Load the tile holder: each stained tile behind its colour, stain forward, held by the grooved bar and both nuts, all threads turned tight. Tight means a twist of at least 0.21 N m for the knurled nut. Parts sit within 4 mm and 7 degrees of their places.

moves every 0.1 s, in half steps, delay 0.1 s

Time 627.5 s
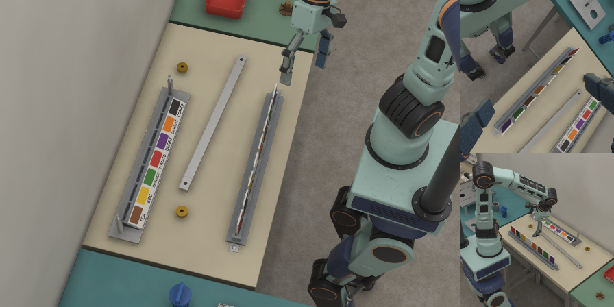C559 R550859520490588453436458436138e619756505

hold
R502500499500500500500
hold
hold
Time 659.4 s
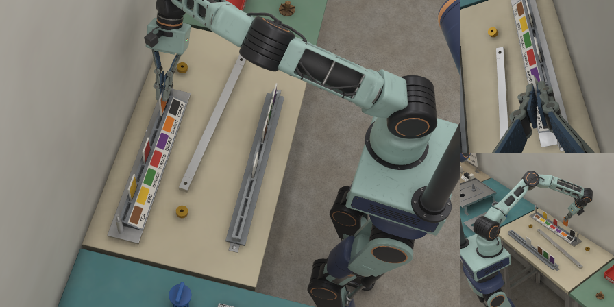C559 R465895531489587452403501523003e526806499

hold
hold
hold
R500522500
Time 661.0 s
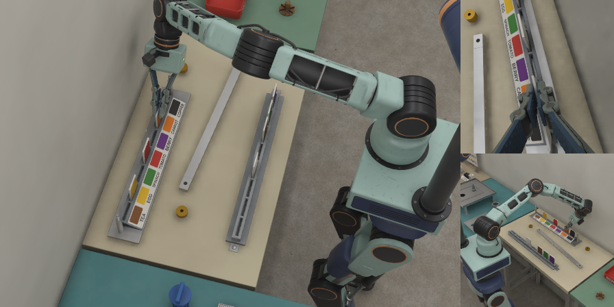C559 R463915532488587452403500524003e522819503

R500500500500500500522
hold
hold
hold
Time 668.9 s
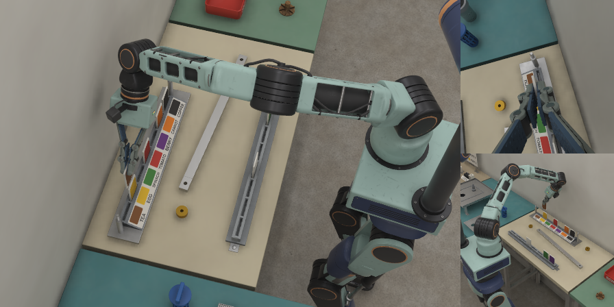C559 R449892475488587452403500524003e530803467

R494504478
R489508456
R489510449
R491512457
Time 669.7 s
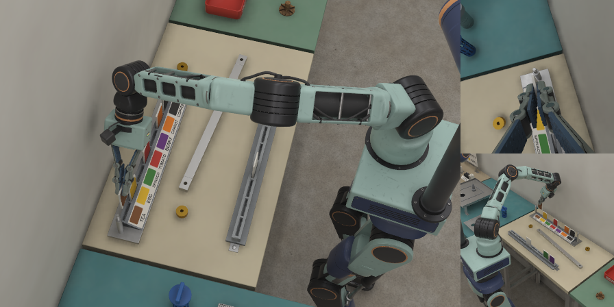C559 R446899464488587452403500524003e529806463

R501556502
R501540502
R501528502
R500524500
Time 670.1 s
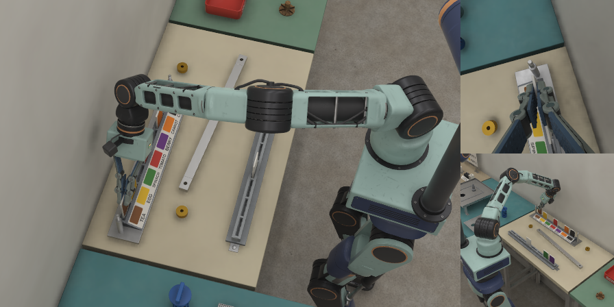C559 R446910464488587452403500524003e527812463

R500524500
R500524500
R500516500
hold
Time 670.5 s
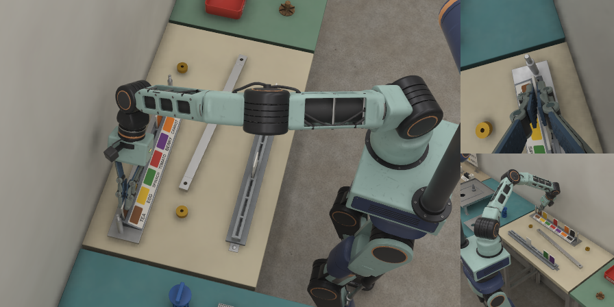C559 R446915464488587452403500524003e525815463

hold
hold
hold
hold
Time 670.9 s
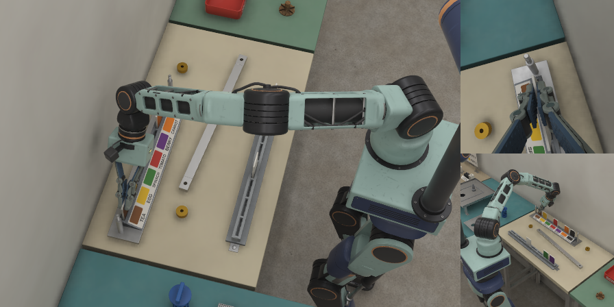C559 R446915464488587452403500524003e525815463

hold
hold
hold
R499502498500500500522
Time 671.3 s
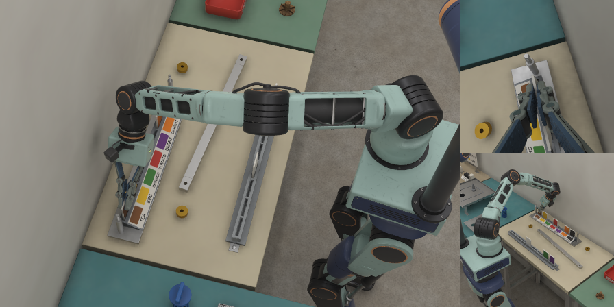C559 R446915464488587452403500524003e525815463

hold
R500500500
hold
hold
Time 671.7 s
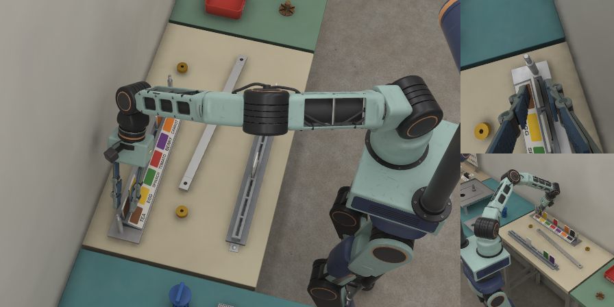C559 R446915464488587452403500524028e525815463

hold
hold
R500474500500500500513
R504446502e512472493
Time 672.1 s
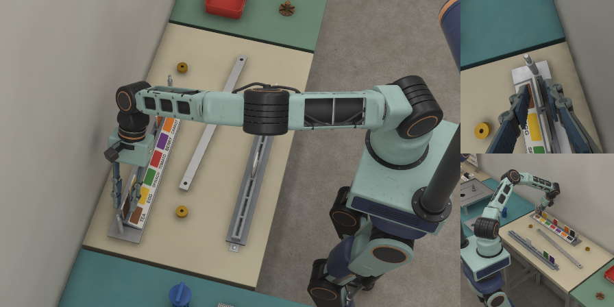C559 R446915464488587452403500524028e525815463

R520426514
R537428529
R559454547
R576484560e522456506
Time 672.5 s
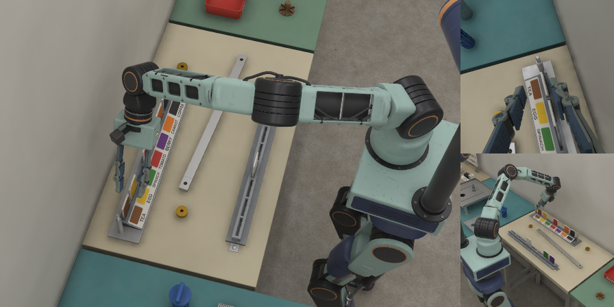C559 R452900468487587452403499525041e530805462

R581500566e518466511
R582504568e514468517
R583506570e512472521
R582506568e508476523
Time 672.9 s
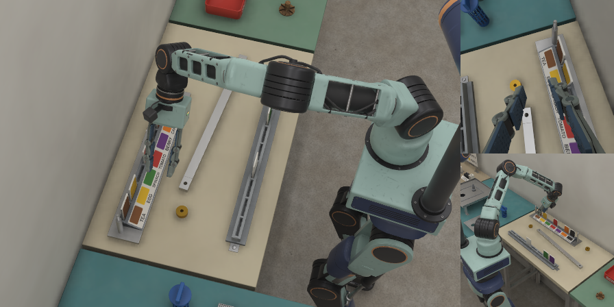C559 R469900483487587452403499525041e534796464

R582506568e508480526
R582506568e504482528
R581506566e503484530
R582504568e503486533
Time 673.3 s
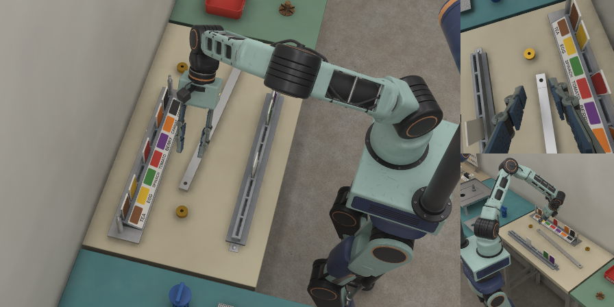C559 R488901497487587452403499525041e536791470

R582504568e500490537
R582504568e499492539
R582506568e497496543
R581506566e496500546
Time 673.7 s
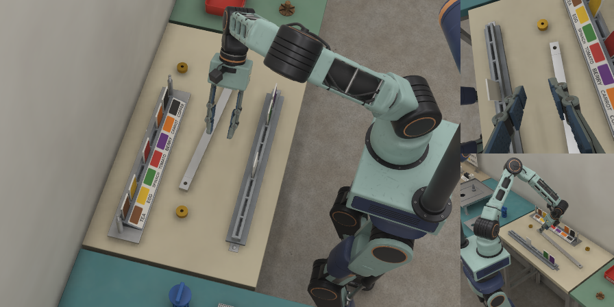C559 R506902512487587452403499524041e537788478

R581504566e496502550
R580504567e497504552
R580506567e498506557
R577506562e498508557
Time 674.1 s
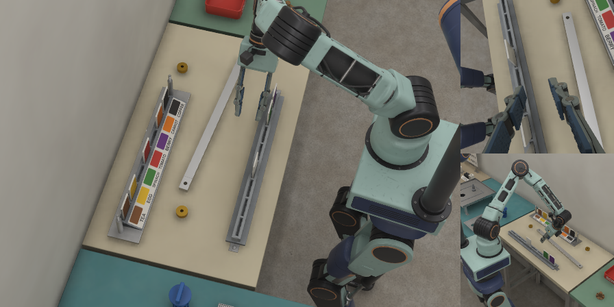C559 R524903527487587452403499524041e536788490

R561504551e498508545
R543502535e500506532
R519502517e501502513
R506500506e499500503
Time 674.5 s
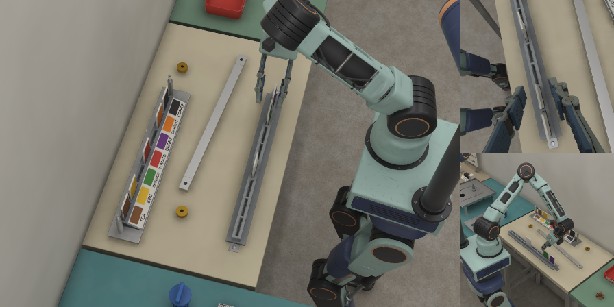C559 R536904537488587452403500524041e536790500

R500500500e498500497
hold
R500504500500500500482
R500522500
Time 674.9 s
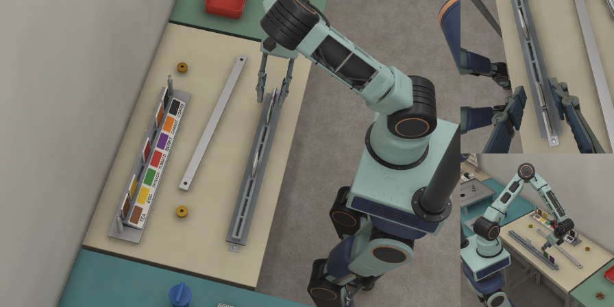C559 R536904537488587452403500524041e536790501

R501540502
R501542502
R503536501
R503530501
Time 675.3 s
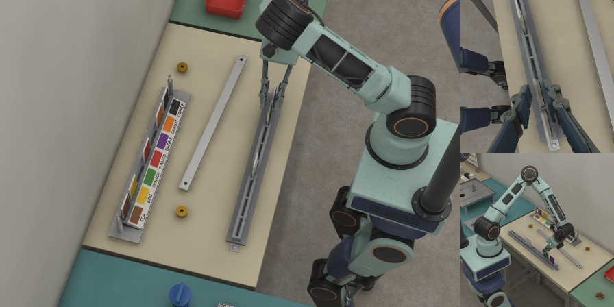C559 R536911537488587452403500524023e534794504

R500526500
R500514500
hold
hold
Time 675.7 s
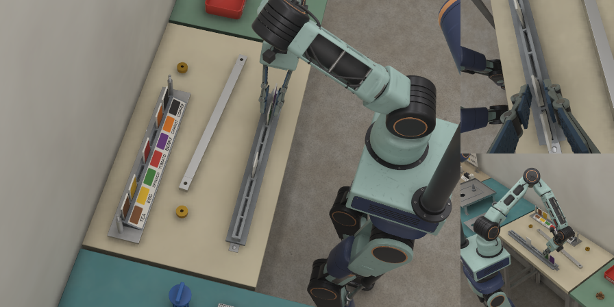C559 R536916537488587452403500524023e532797506

R500500500502500499477
Re496504493
hold
hold
hold
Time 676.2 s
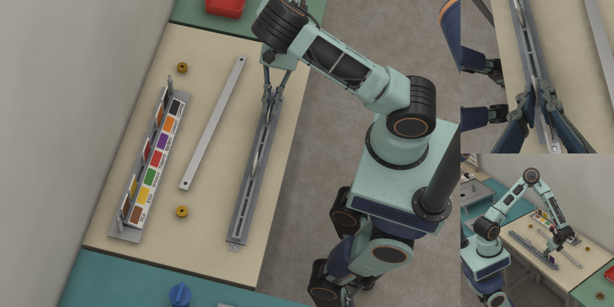C559 R536916537489587453403500524004e532798505

hold
hold
hold
R500478500
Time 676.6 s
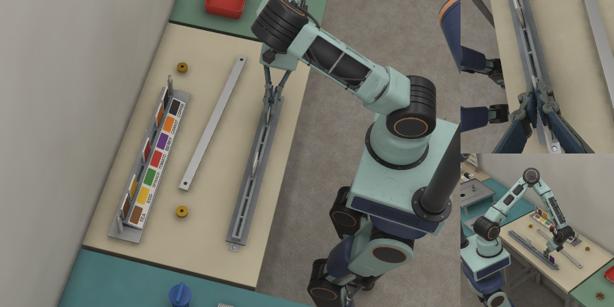C559 R536916537488587453403500524003e532798505

R500454500
R500428500e525456475
R494414497498498501500e531450469
R473416485e529452458
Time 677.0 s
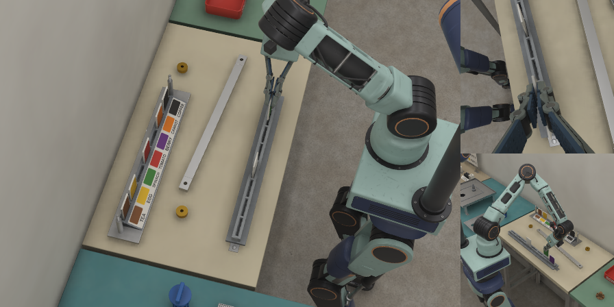C559 R536904537488588453403500524003e535791501

R449430471e524462449
R425460457e512482447
R410488450e498500453
R406502448e491510457
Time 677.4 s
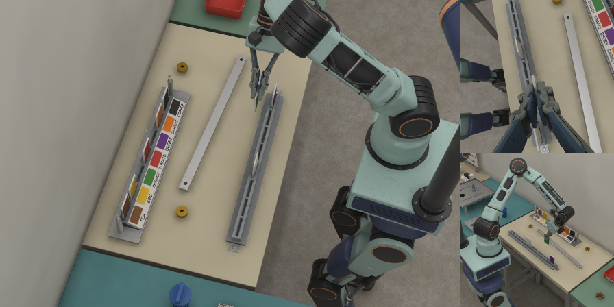C559 R524892530489587453403500523003e540784491

R405506446
R406506448
R404504449
R406504448501502502500e486520467
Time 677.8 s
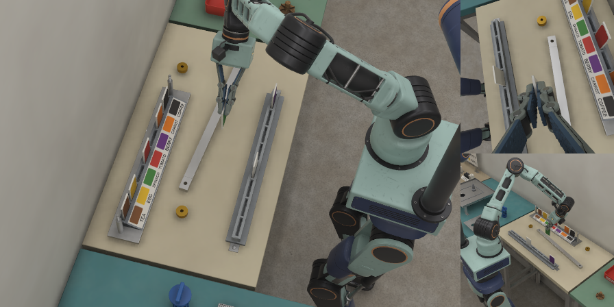C559 R503893519489587452403501523003e538786483

R406506448e482526469
R406506448e483526475
R407504449e483528482
R405504450
